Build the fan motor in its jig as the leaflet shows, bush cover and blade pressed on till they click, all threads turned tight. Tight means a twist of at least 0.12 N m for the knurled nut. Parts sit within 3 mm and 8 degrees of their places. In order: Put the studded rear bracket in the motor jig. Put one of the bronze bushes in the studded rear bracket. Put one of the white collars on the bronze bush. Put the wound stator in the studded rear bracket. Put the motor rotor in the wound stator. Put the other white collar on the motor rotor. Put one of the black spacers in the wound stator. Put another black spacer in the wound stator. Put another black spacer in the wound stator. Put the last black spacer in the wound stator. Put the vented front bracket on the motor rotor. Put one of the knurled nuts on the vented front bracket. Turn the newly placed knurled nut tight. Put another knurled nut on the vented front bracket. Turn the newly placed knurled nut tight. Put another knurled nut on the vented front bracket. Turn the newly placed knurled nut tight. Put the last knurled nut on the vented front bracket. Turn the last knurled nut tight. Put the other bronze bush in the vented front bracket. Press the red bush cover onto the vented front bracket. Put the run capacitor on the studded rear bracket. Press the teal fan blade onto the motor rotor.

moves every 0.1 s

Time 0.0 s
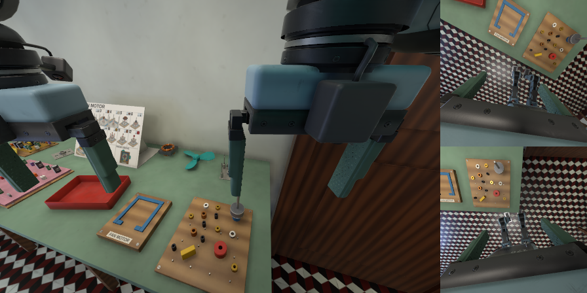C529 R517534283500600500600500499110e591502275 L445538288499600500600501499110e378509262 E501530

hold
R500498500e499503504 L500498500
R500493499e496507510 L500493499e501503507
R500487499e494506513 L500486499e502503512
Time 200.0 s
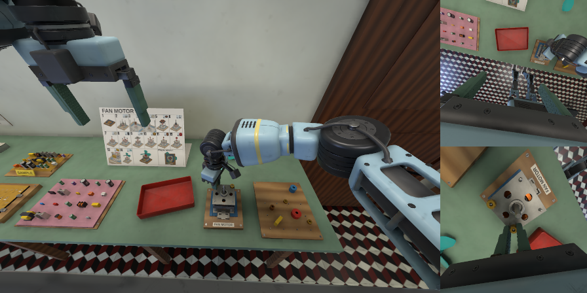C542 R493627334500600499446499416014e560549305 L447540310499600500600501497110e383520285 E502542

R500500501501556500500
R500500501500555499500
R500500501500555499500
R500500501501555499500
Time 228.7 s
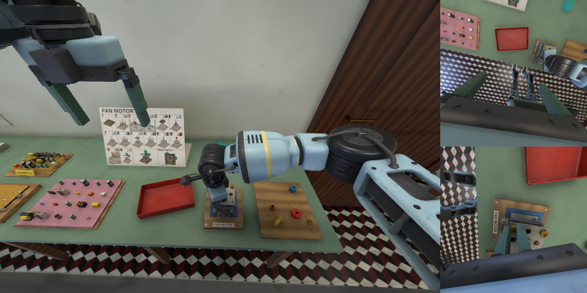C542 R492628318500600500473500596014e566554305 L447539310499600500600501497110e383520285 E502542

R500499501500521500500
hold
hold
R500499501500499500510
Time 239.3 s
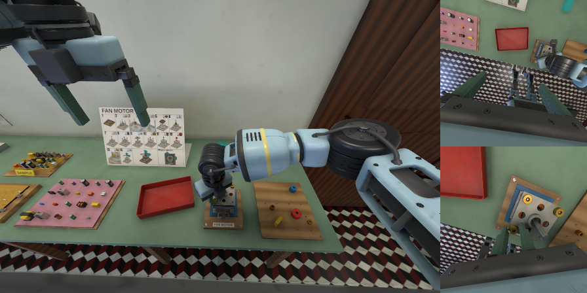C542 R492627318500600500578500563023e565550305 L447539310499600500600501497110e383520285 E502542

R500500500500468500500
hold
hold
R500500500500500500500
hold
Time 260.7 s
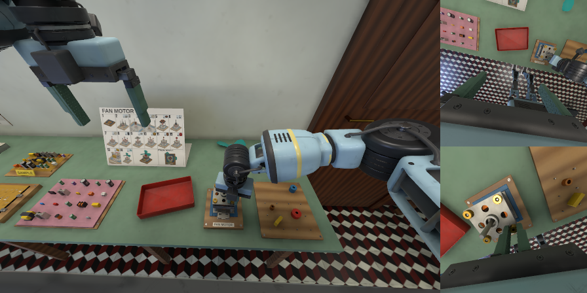C542 R508627317500600500594500465014e580548303 L447539310499600500600501497110e383520285 E502542

R500502501501558500500
R500502501501558500500
R500502501500557500500e499502499
R500502501500557500500
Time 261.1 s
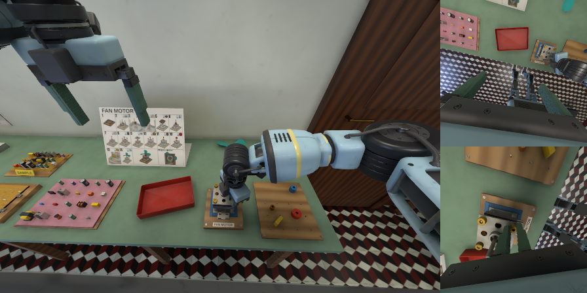C542 R508627317501600500534500406014e580550303 L447539310499600500600501497110e383520285 E502542

R500502501501558500500
R500502501501557500500
R500502501501557500500e500502500
R500502501500557500500
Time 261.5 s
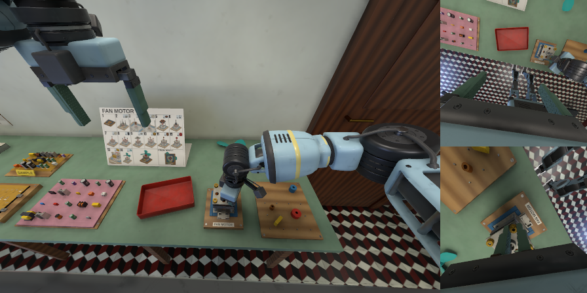C542 R508627318500600500450500414014e581551303 L447540310499600500600501497110e383520285 E502542

R500502500500557500500
R501502500501558500500
R501502500501558500500e501503500
R501502500500557499500
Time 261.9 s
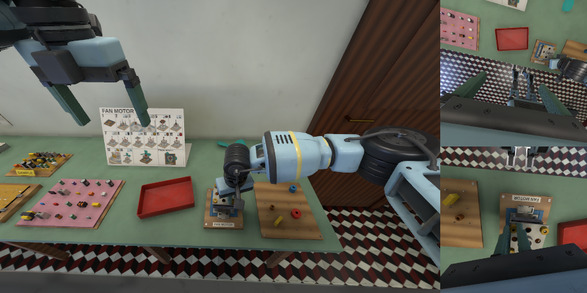C542 R508627318500600500402500482014e582552303 L447540310499600500600501497110e383520285 E502542

R500502500500557499500
R500502500500557500500
R500502500500557500500e501503500
R500502500501557500500
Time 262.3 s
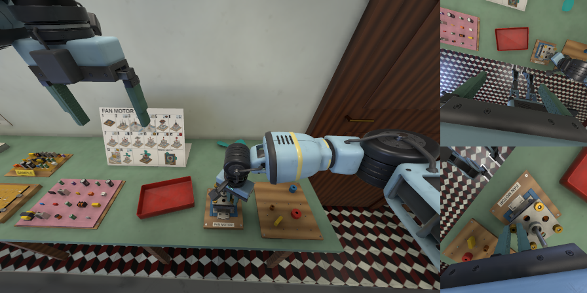C542 R508627317500600499422500563014e582554302 L447539310499600500600501497110e383520285 E502542

R500502500501557500500
R500502500500553500500
R500502500500533500500
R500502500500512500500
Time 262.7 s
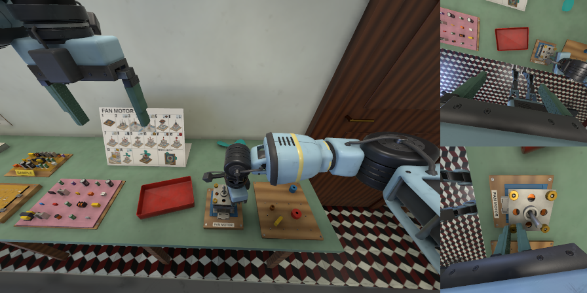C542 R508627317499600500482500598014e583556302 L447539310499600500600501497110e383520285 E502542

hold
hold
R500502500500500500510
R500502500500500500509
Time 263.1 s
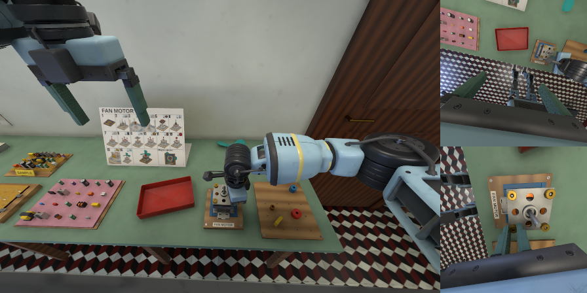C542 R508627317499600500484500599015e583556302 L447539310499600500600501497110e383520285 E502542

hold
hold
R500500500500487500500
R500500500500465500500e498494501
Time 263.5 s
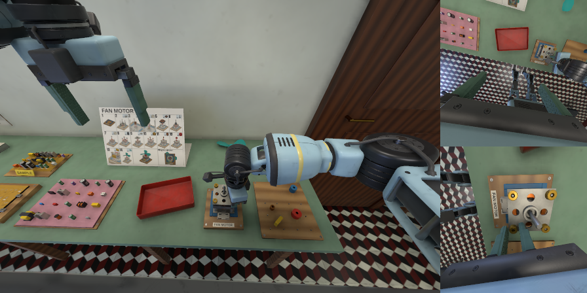C542 R508628317500600500477500597023e583556302 L447539310499600500600501497110e383519285 E502542

R499499500500450500500
R499499500499445500500
R500501500499444500500
R500500500500445500500
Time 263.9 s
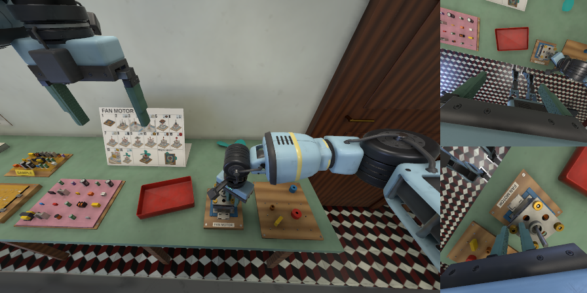C542 R508628317500600499414500551023e582554302 L447539310499600500600501497110e384520285 E502542

R500500500500445500500e498494501
R500500500500444500500
R500500500499444500500
R500500499499445500500
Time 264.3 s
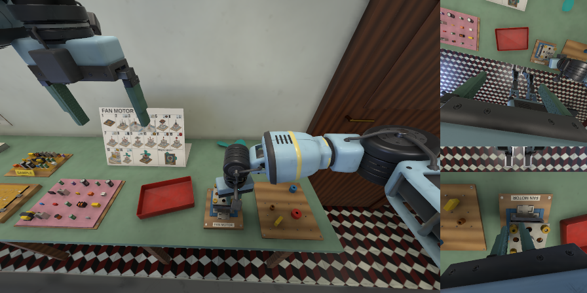C542 R508627317500600499405500469023e581552303 L447539310499600500600501497110e383520285 E502542

R500500500500445500500
R500500500500445500500e499495500
R500500500499444500500
R500500500499444500500
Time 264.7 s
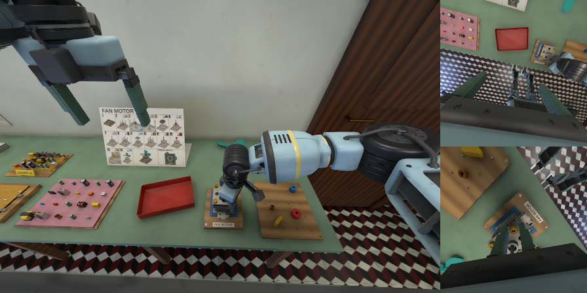C542 R508628317501600500459500409023e581551303 L447539310499600500600501497110e383520285 E502542

R500501500499444500500
R500500501500445500500
R500500501500445501500e499495501
R500500500499444500500
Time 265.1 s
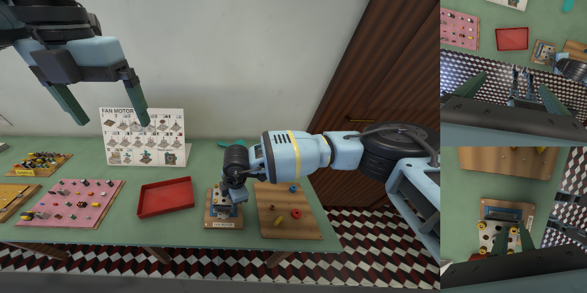C542 R508628317500600500541500409023e581550303 L447539310499600500600501497110e383520285 E502542

R500499500499444500500
R500499500499445500500
R500500500500445500500
R500501500500444500500
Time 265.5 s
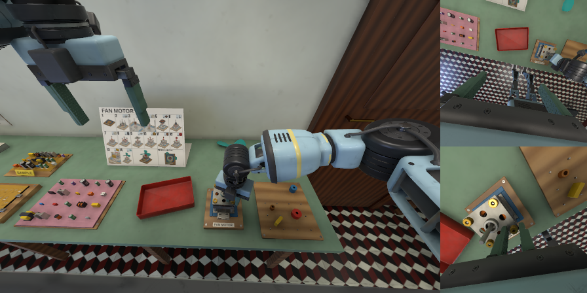C542 R508627317500600501596500470023e580549303 L447539310499600500600501497110e383519285 E502542

R500500500499444500500e499496500
R500500500499445500500
R500500500500444500500
R500501499500445500500
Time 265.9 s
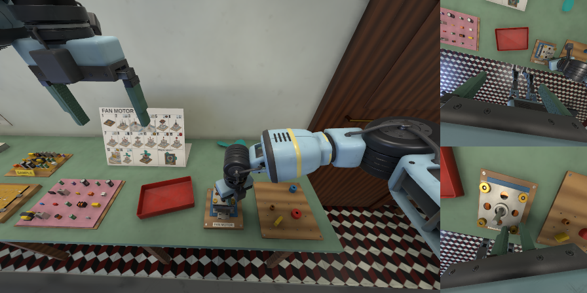C542 R508628317500600501585500553023e580548303 L447539310499600500600501497110e383520285 E502542

R500500500499458500500
R500500500499479500500
R500500500
hold
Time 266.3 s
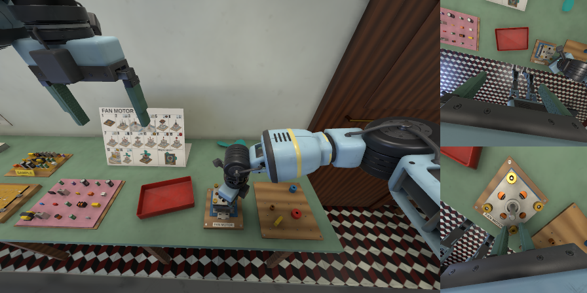C542 R508628317500600500558500581023e580548303 L447539310499600500600501497110e383520285 E502542

hold
R500500500500501500486
hold
hold
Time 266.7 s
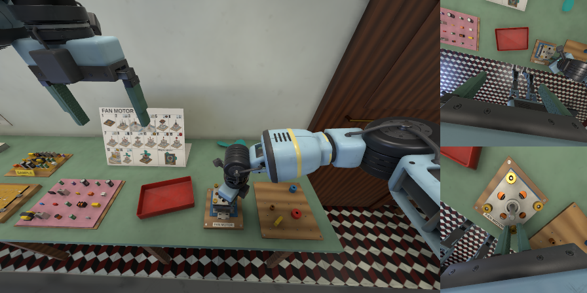C542 R508628317500600500559500581014e580548303 L447539310499600500600501497110e383520285 E502542

hold
R500500500501512500500
R500500500501535500495e499497500
R500500500500550500500
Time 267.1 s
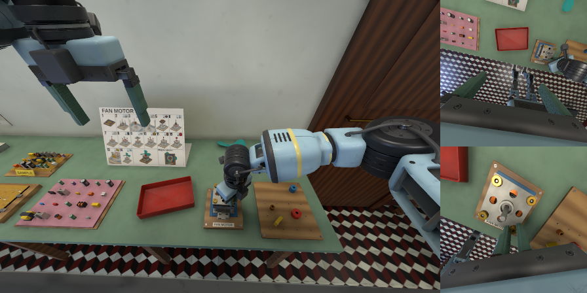C542 R508628317500600500583500556014e580548303 L447539310499600500600501497110e383520285 E502542

R500500500500554500500
R500500500501556500500
R500500500501556500500
R500500500500555500500e500500500
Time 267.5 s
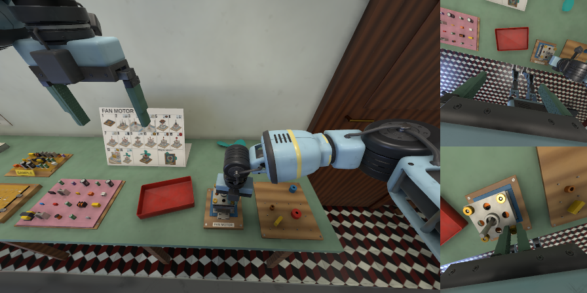C542 R508628317500600500597500475014e581549303 L447540310499600500600501497110e383520285 E502542

R500500500500556500500
R500500500501556500500
R500500500501556500500
R500500500500555500500e500501500
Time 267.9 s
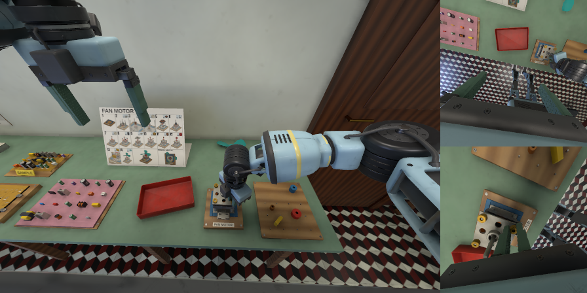C542 R508628317500600500546500411014e581550303 L447540310499600500600501497110e383520285 E502542

R500500500500555500500
R500499500501556500500
R500499500501556500500
R500499500501556500500
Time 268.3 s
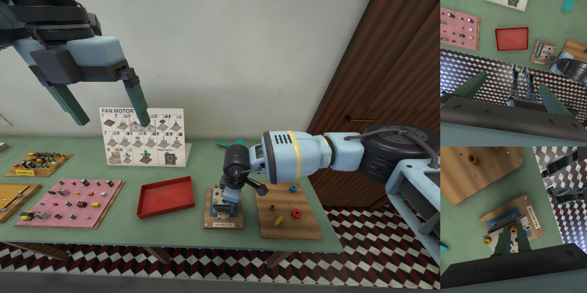C542 R508628317500600500463500407014e581551303 L447539310499600500600501497110e383520285 E502542

R500499500501555500500e500500500
R500499500500555500500
R500499500500556500500
R500499500501555500500
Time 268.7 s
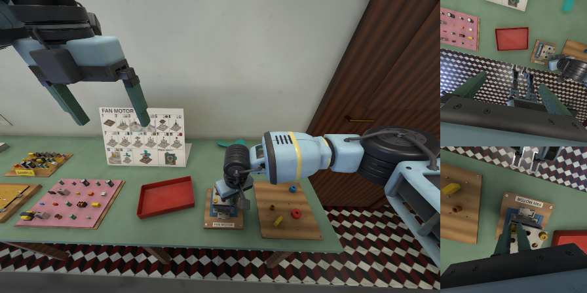C542 R508628317500600499406500465014e582552303 L447539310499600500600501497110e383520285 E502542

R500499500501555499500e500501500
R500499500500556499500
R500499500500556500500
R500499500501556500500e501502500
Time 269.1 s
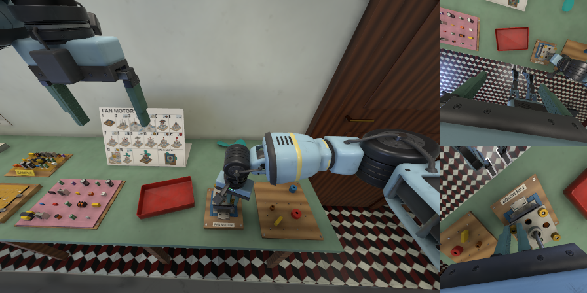C542 R508628317500600499412500547014e582554302 L447539310499600500600501497110e383520285 E502542

R500499500501555499500
R500499500500555500500
R500499500500556500500
R500499500500544500500e500501499
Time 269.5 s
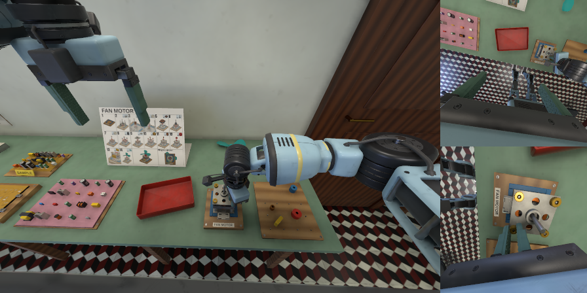C542 R508628317500600500475500597014e582556302 L447539310499600500600501497110e383519285 E502542

R500499500500521500500
hold
hold
hold
hold
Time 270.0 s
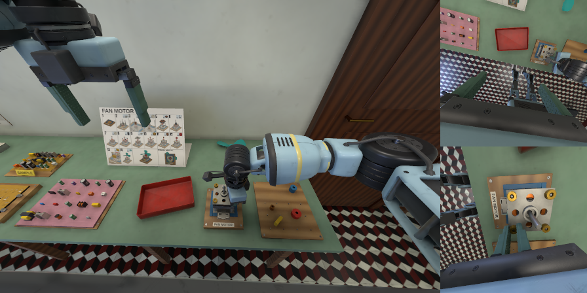C542 R508628317500600500484500599014e582556302 L447540310499600500600501497110e383520285 E502542

hold
hold
R500498500
hold
hold
R500498500500500500510
R500498500500500500509
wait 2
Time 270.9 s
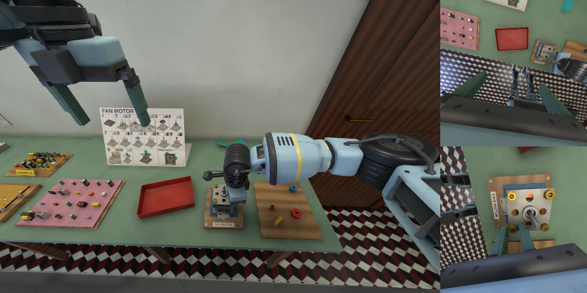C542 R508627317499600500484500599023e582556302 L447540310499600500600501497110e383520285 E502542

R500501500500487500500
R500501500500465500500
R500500500500450500500
R500499500500445500500
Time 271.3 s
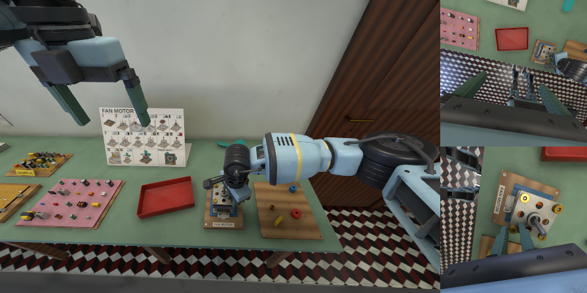C542 R508628317500600500443500582023e582555302 L447540310499600500600501497110e383520285 E502542

R500499500500444500500e498493502
R500500499499445500500
R500500500499444500500
R500499501500445500500
